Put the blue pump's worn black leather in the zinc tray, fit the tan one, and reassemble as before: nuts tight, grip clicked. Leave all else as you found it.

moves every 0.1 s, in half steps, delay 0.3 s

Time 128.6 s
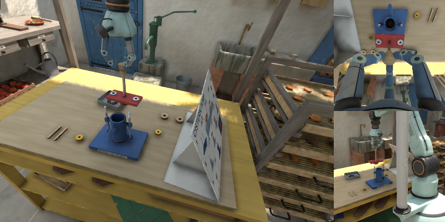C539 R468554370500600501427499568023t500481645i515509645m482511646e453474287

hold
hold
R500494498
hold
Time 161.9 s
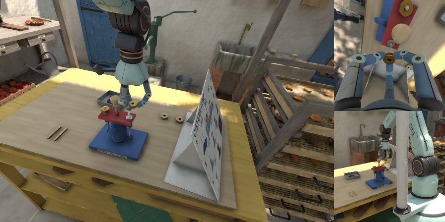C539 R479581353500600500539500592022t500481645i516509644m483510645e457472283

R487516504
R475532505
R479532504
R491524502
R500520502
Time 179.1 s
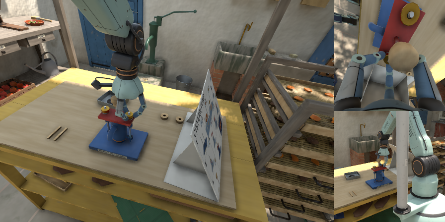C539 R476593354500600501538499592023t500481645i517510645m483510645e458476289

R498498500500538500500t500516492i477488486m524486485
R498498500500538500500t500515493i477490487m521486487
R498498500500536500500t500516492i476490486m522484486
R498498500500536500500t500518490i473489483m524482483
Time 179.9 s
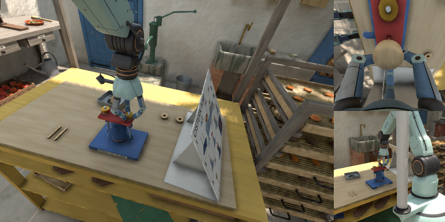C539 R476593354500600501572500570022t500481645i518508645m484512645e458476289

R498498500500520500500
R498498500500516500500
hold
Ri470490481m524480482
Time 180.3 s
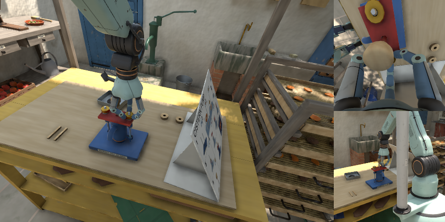C539 R476593354500600501585500552022t500482644i518508645m484512645e458476289

R498498500500502500500
hold
hold
R500498500500492500500t500514493i477490487m520485487
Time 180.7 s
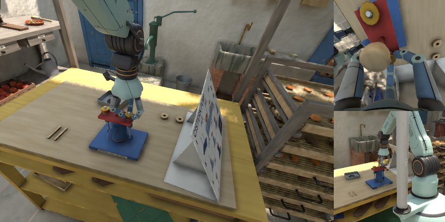C539 R475593354500600501588500547022t500482644i517508645m484512645e458476289

R500498500500482500500t500505498i491497497m507494497
R498498500500462500500t500499500i501500500m499501500
R498498498500442500500t500497500i503501500m498502500
R500500498500432500500t500497500i503501500m498503500
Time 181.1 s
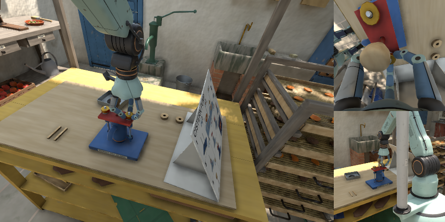C539 R476593354500600501588500548022t500482644i517509645m484511645e458476289

R500500500500434500500t500499501i497498499m503498499
R500500502500450500500t500509497i485492494m514490493
R500500500500468500500t500519492i475486486m525484486
R500500500500484500500t500521489i472484481m529484481
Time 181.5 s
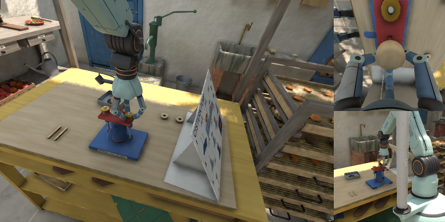C539 R475593354500600501562499578029t500478645i520511645m480513646e457475289

Rt500518491i476486484m526487484
Rt500519490i476485483m528487482
Rt500520489i475484482m529486481
hold
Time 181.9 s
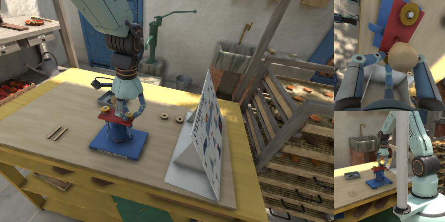C539 R475593354500600501539499592022t500481645i516510645m482509645e457476289

Ri475483482m529487481
R500500498500502500500
R500500498500516500500
R500500500500532500500
R500500500500538500500
R500500500500538500500t500514493i479489487m522488487
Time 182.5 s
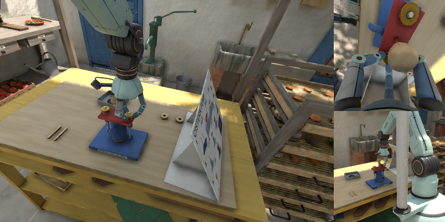C539 R475593354500600501541499591022t500482644i516510645m482509645e457476289

R498500500500536500500t500512494i480492489m518488489
R498500500500536500500t500515492i475491486m519485487
R498500500500534500500t500517491i472490484m521482485
R498500502500532500500t500520489i469489480m524480482
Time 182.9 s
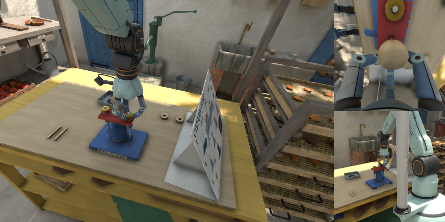C539 R476593354500600501562499578022t500481644i519506645m485512645e458476289

R498500502500530500500m523480482
R498498500500524500500i469490481
R498498500500520500500m523480482
R498500500500514500500
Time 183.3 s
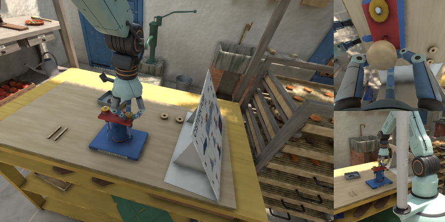C539 R476593354500600501582500558022t500482644i519506645m485513645e458476289

R500500500500508500500i468491480m523479482
hold
hold
Rt500510495i483494492m513489492
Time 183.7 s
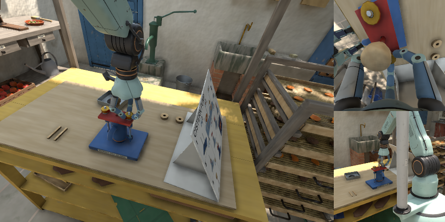C539 R476593354500600501588500547022t500482644i519507645m485513645e458476289

Rt500500501i500499500m501500500
Rt500498500i502501500m499501500
R498500500t500496500i503502500m497502500
hold
hold
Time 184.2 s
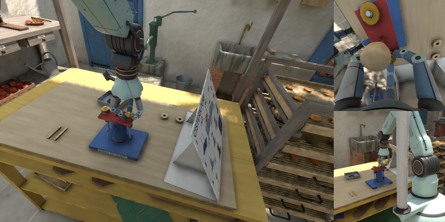C539 R476593354500600501589500547024t500481645i519507645m484513645e458476289

hold
Rt500498500i501502500m497500500
R500500500500482500500t500497501i502503501m496500501
R500500500500452500500t500497501i502504501m496500501
R500500500500430500500t500497501m497500501
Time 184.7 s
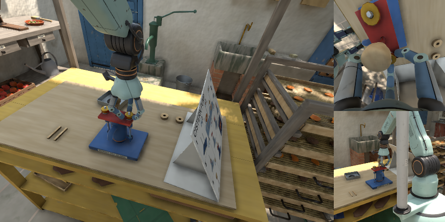C539 R475593354500600501589500546031t500477645i522509645m482515645e457476289

R500500500500422500500t500498501
R500500500500434500500t500509501i491496501m508494501
R500498500500454500500t500505499i493497498m506495498
R500498500500474500500t500503500i497499500m502498500
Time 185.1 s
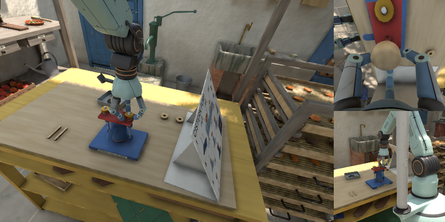C539 R475593354500600501570500572037t500474646i524513646m478515646e457476289

R500500500t500502499i498499499m503498498
Rt500512496i486492494m515491493
Rt500520490i475485485m526485484
R500500500t500520489i473484482m528484482
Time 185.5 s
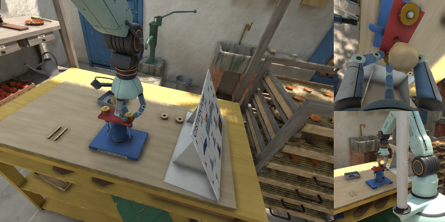C539 R475593354500600501540499592027t500479646i519511646m481511647e457475289

Rt500515493i479488488m522488487
hold
R500500500500508500500
R500500500500522500500
R500500500500532500500
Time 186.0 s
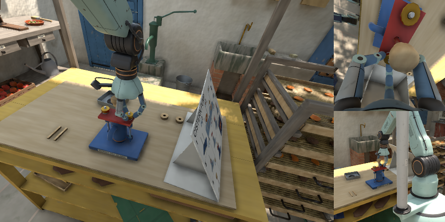C539 R475593354500600501538499592022t500482645i517510645m482510646e457476289

R500500500500534500500
R498500500500532500500t500518491i474490485m523484485
R498500502500532500500t500520489i470490482m524481483
R498500502500532500500t500522487i467489479m526478480
